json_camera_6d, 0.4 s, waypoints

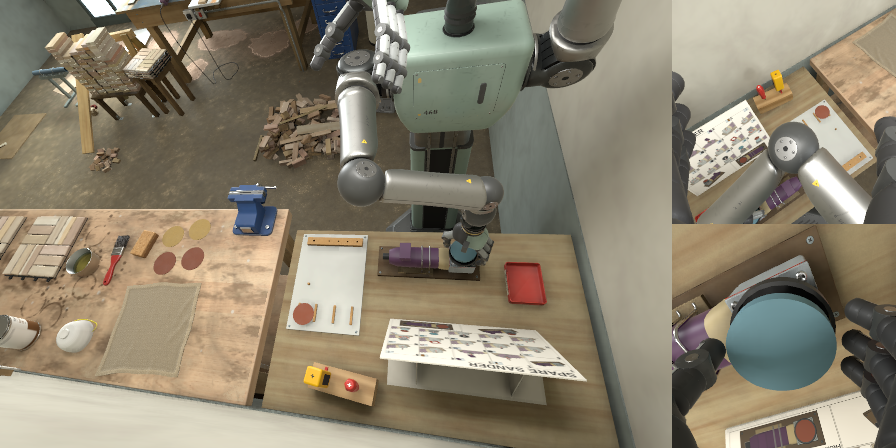R 390 77 1002, 19 47 86, 87 33 -37, 83, tips 0 -52 145, 23 49 147, 0 49 147, -23 50 147. L 22 -232 492, -33 90 29, -68 -44 59, 126, tips 0 76 145, 23 -74 147, 0 -74 147, -23 -74 147. Base. Camera 1087, -21 -48 -85
{"right": {"position": [0.390, 0.077, 1.002], "rotation": [0.454, -0.820, 0.349, 0.870, 0.325, -0.370], "gripper": 0.083, "thumb": [0.000, -0.052, 0.145], "index": [0.023, 0.049, 0.147], "middle": [0.000, 0.049, 0.147], "ring": [-0.023, 0.050, 0.147]}, "left": {"position": [0.022, -0.232, 0.492], "rotation": [-0.655, 0.003, -0.755, -0.680, -0.439, 0.588], "gripper": 0.126, "thumb": [0.000, 0.076, 0.145], "index": [0.023, -0.074, 0.147], "middle": [0.000, -0.074, 0.147], "ring": [-0.023, -0.074, 0.147]}, "base": [0.000, 0.000, 0.000]}

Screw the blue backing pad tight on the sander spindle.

{"right": {"position": [0.390, 0.076, 1.002], "rotation": [-0.433, -0.743, 0.510, 0.881, -0.468, 0.067], "gripper": 0.083, "thumb": [0.000, -0.051, 0.145], "index": [0.023, 0.049, 0.147], "middle": [0.000, 0.049, 0.147], "ring": [-0.023, 0.050, 0.147]}, "left": {"position": [0.023, -0.233, 0.492], "rotation": [-0.656, 0.002, -0.755, -0.679, -0.438, 0.589], "gripper": 0.126, "thumb": [0.000, 0.076, 0.145], "index": [0.023, -0.074, 0.147], "middle": [0.000, -0.074, 0.147], "ring": [-0.023, -0.074, 0.147]}, "base": [0.000, 0.000, 0.000]}
